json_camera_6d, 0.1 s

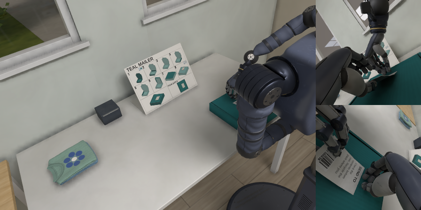R 434 -47 1258, 14 76 63, -83 44 -35, 4, tips 14 36 125, 21 56 125, 4 56 125, -12 56 122, -27 59 110. L 493 -20 1166, -48 11 87, 51 84 17, 25, tips 15 -27 124, 21 -67 126, 4 -67 125, -12 -68 122, -27 -70 109. Base. Camera 902, -14 -76 -63
{"right": {"position": [0.434, -0.047, 1.258], "rotation": [0.540, 0.476, -0.694, -0.830, 0.439, -0.345], "gripper": 0.004, "thumb": [0.014, 0.036, 0.125], "index": [0.021, 0.056, 0.125], "middle": [0.004, 0.056, 0.125], "ring": [-0.012, 0.056, 0.122], "little": [-0.027, 0.059, 0.110]}, "left": {"position": [0.493, -0.020, 1.166], "rotation": [0.717, -0.524, 0.460, 0.510, 0.844, 0.167], "gripper": 0.025, "thumb": [0.015, -0.027, 0.124], "index": [0.021, -0.067, 0.126], "middle": [0.004, -0.067, 0.125], "ring": [-0.012, -0.068, 0.122], "little": [-0.027, -0.070, 0.109]}, "base": [0.000, 0.000, 0.000]}

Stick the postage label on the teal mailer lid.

{"right": {"position": [0.437, -0.049, 1.250], "rotation": [0.540, 0.476, -0.694, -0.829, 0.442, -0.343], "gripper": 0.004, "thumb": [0.014, 0.037, 0.124], "index": [0.021, 0.056, 0.125], "middle": [0.004, 0.055, 0.126], "ring": [-0.012, 0.057, 0.122], "little": [-0.027, 0.059, 0.110]}, "left": {"position": [0.493, -0.019, 1.167], "rotation": [0.717, -0.524, 0.460, 0.509, 0.844, 0.167], "gripper": 0.025, "thumb": [0.015, -0.026, 0.124], "index": [0.021, -0.067, 0.126], "middle": [0.004, -0.068, 0.125], "ring": [-0.012, -0.068, 0.122], "little": [-0.028, -0.070, 0.109]}, "base": [0.000, 0.000, 0.000]}
